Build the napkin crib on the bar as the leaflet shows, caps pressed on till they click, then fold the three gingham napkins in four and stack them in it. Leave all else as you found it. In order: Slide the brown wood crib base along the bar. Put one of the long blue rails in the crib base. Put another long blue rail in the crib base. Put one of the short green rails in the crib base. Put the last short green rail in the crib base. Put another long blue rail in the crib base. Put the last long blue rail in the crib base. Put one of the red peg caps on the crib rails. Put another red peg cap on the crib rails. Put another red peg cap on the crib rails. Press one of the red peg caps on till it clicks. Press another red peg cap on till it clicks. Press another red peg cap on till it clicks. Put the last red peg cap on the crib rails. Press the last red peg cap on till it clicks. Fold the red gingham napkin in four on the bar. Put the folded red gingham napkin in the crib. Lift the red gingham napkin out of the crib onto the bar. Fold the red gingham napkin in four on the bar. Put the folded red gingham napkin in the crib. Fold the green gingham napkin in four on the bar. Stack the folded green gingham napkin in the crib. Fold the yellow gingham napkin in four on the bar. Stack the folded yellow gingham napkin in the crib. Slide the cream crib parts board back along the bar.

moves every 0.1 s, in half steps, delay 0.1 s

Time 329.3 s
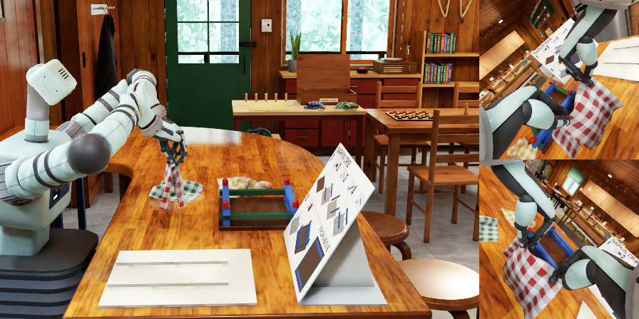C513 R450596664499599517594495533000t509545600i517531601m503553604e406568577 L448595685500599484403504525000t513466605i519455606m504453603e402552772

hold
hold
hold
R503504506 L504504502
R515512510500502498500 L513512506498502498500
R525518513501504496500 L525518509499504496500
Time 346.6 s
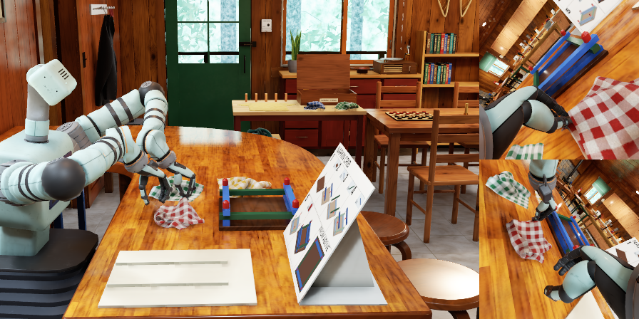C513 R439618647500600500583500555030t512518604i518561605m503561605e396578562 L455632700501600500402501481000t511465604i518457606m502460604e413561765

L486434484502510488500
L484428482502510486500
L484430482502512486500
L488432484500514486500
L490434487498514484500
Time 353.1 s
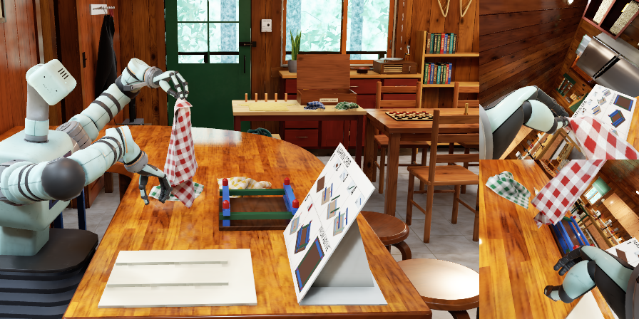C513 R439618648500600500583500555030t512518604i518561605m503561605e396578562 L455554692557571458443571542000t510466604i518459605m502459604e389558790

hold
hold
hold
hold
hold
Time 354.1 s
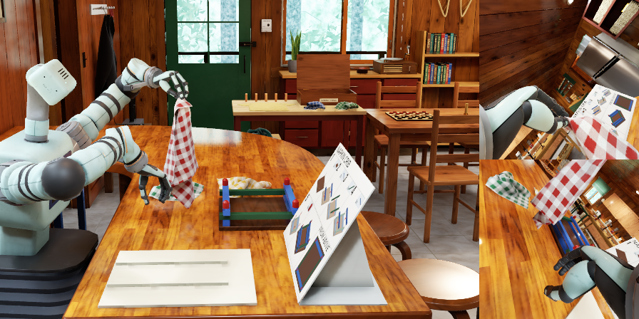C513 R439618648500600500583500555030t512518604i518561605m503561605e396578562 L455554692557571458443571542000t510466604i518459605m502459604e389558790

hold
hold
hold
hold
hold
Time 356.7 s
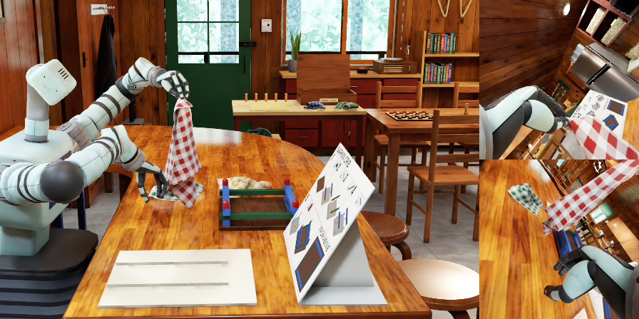C513 R438616649513599497569493572030t512518604i518561605m503561605e395579561 L456554692551571452449571549000t510466604i518459605m502459604e389560792

R491492507497480490500 L494500499500512500500
R491492507497480490500 L494500499500512500500
R489492507497480490500 L496500498500512500500
R489492509497480490500 L496500498500512500500
R491492509497480490500 L494500497500512500500
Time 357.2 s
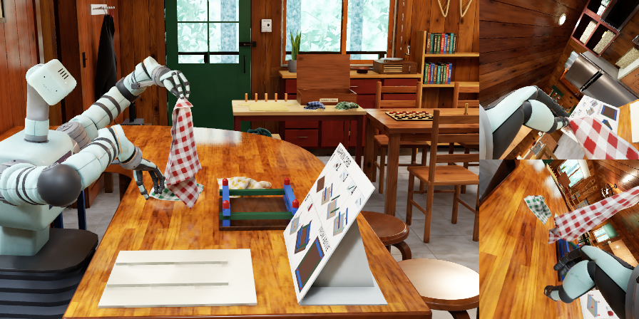C513 R437614651523597498552489585030t512518604i518561605m503561605e394581560 L456553692545571446454570554000t510466604i518459605m502459604e389562792

R491492507498480488500 L494500497500512500500
R491492507498480488500 L494500497500510500500
R491494507497480490500 L494500497500510500500
R491492507497480490500e523534509 L496500498500512500500
R491492507497480490500 L496500498498512500500
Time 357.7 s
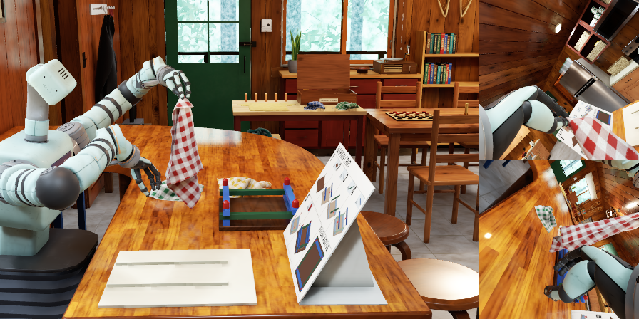C513 R436612652534594501533487593030t512518604i518561605m503561605e394582559 L456553693539571442460570559000t510466604i518459605m502459605e391564793

R491492507497480490500 L496498498498510500500
R491492507497480490500 L498498500500510500500e549524476
R489492507497480490500 L496500500500512500500
R489492507498480488500 L494498497500512498500
R491494507498480488500 L496500498500510500500
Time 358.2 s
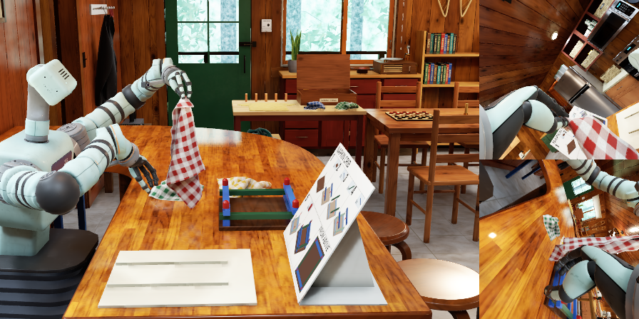C513 R435610654543590505514488598030t512518604i518561605m503561605e394585558 L457553693533571437467571562000t510466604i518459605m502459605e394568792

R491494507497480490500 L498500500500510500500
R491492507497480490500 L498498500498512500500
R491492505497478490500 L496498499498512500500
R491492505497478490500 L496498499500510500500
R491492507498480488500 L496498499500510498500
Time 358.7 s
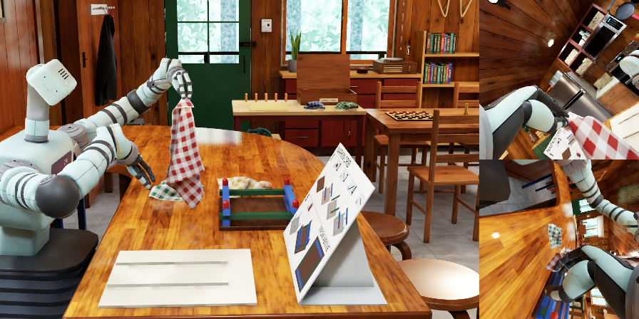C513 R434609655550586512493491599030t512518604i518561605m503561605e394587558 L458553693526571434474571565000t509466604i518459605m502459605e399572791

R491492507498480488500 L496498499500510498500
R491492507497480490500 L498498500500510500500
R491492505497480490500 L498498502500512500500
R491494505497480490500 L498498502500512500500e553538460
R491492507498480488500 L498500500498510500500
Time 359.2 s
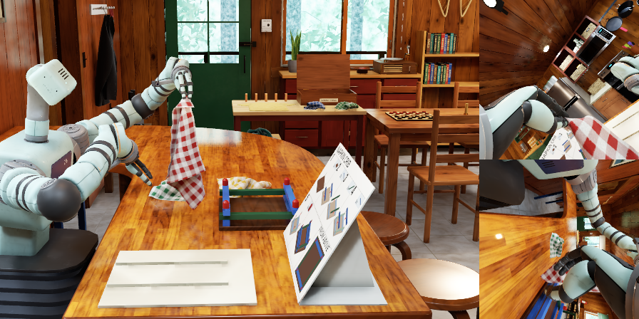C513 R433607657556580520472495596030t512518604i518561605m503561605e394589558 L458553693519571432481571568000t509466604i518459605m501459605e403576789

R493492507500482488500 L498498500498510500500m503509495
R493494509503482488500 L498498502500510500500e550532454
R491496511508482487500 L496498499500512500500e553536450
R492498513510484487500 L498498500500512500500
R494496513512484485500 L498498500500510498500
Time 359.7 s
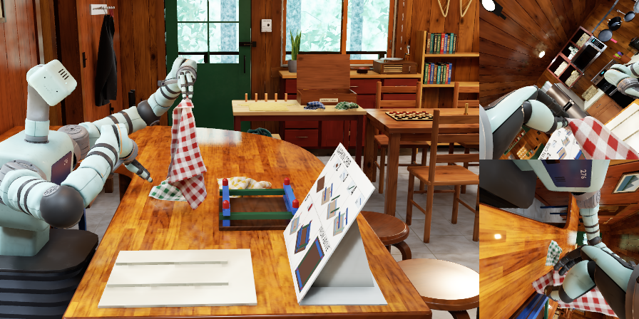C513 R433605659560573532455498589030t512518604i518561605m503561605e396593558 L458553692511571430488571570000t509466604i518460605m501458605e409581785

R492498513512484487500 L496500501498510498500e544526451
R492498513512484487500 L496498501498510500500
R494498513512484487500 L498498502500510500500e545524443
R494498513512484487500 L498498502500512500500
R492498513512486487500 L498500500500512500500
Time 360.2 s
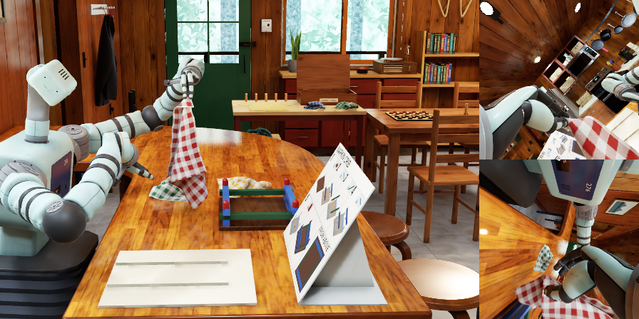C513 R432605663562561549441496581030t512518604i518561605m503561605e397602559 L459553693504571430496571571000t509466604i518460605m501458605e414585780

R492498513512486485500 L498500500500510500500e537516444
R494496513512484485500 L496498501498510500500e535516446
R494498513512484487500 L498500502498510500500
R494498515512484487500 L498498500500510500500e534510440
R494498515512484487500 L494498499500512500500
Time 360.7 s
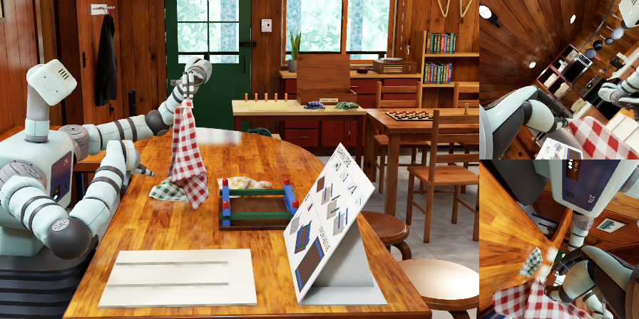C513 R431604667560547564429495570030t512518604i518561605m503561605e398612561 L459553692497571429503571571000t509466604i517460605m501458605e417588775

R494498513512486487500 L492502499500512500500
R494500513512486487500 L490500499500512498500
R494500513510484487500 L488500497501512496500e528500441
R494498513510486487500 L487500494500512496500e528502437
R497498512509490491500 L487500494502510498500e524500440
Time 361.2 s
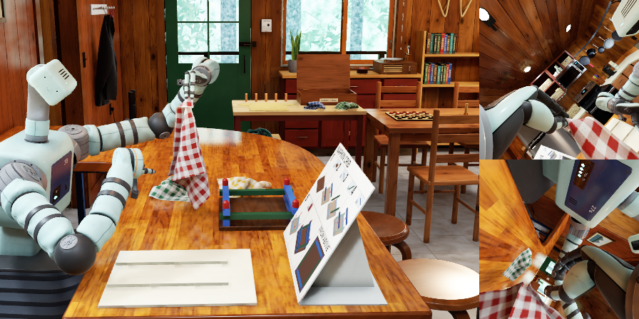C513 R431603671554533577419498558030t512518604i518561605m503561605e400623566 L460553692489571430511571570000t509465604i517460604m501458605e421589768

R497498508505492493500 L484500496502508498500e518496450
R495500505503496494500 L480502496501508496500e518496454
R496500503502498498500 L480500496e515494458
hold
hold
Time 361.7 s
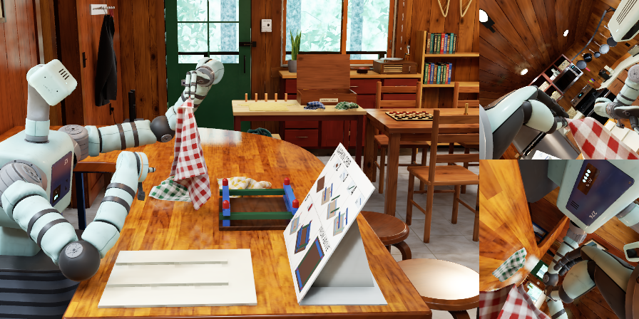C513 R430603673550526583415500552030t512518604i518561605m503561605e401628569 L461553692485571431514571569000t509465604i517460604m501458605e423590764

hold
R496498501
hold
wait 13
R501502508500502498500t500502500i500498500m500498500
R506506517500504498500t500505500i500496500m500495500
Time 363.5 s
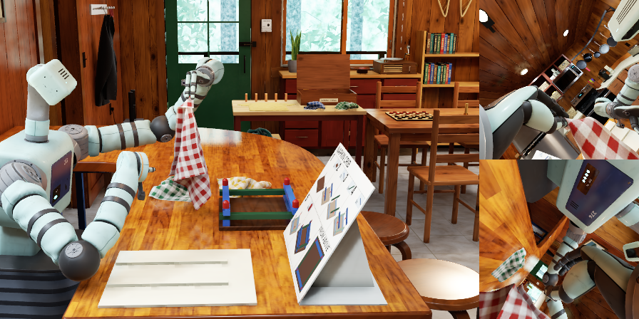C513 R431603673550526583415499552030t512518604i518561605m503561605e401628569 L461553692485571431514571569000t509465604i517460604m501458605e423590764

R513508526498504500500i500496500
R516508532498506500500t500504500i500496500m500496500
R516508534500506500500i500498500m500499500 L480500496
R516510534500506500500t501511497i500493498m501497499
R516510534500506500500t501500500i500499500m500499500
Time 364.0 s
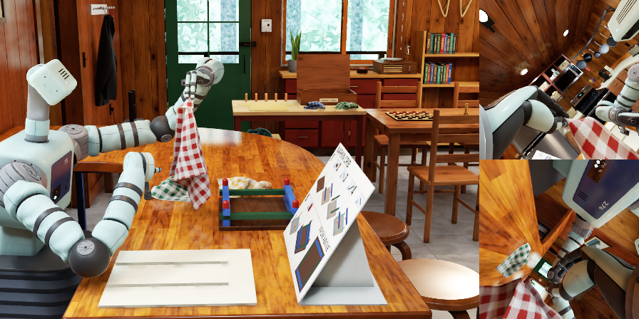C513 R436605680553526581417500555020t513523604i518555605m503556605e405628575 L461553692485571431514571569000t509465604i517460604m501458605e423590764

R516510534500506500500t501508498i500494499m500496499
R516512532498506500500t500496502i500502501m500500501
R518512531498506500500t500504500i500498500m500499500
R521512529t499495502i500503501m500502501
R519512527m500501500
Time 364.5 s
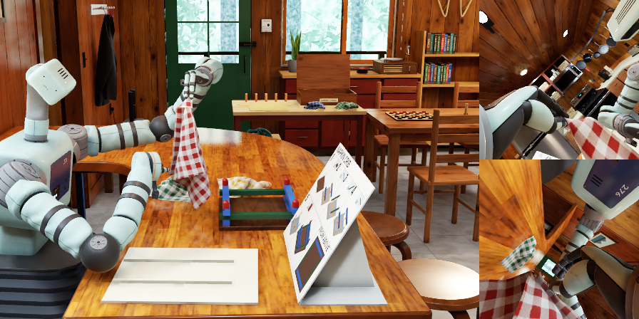C513 R441608690557526578419501559012t513528604i518552605m503554605e410629582 L460553693485571431514571569000t509465604i517460604m501458605e423590764

R517514522
R497502490t500498500 L490502485
Ri500501500 L494504483
R503500480
hold
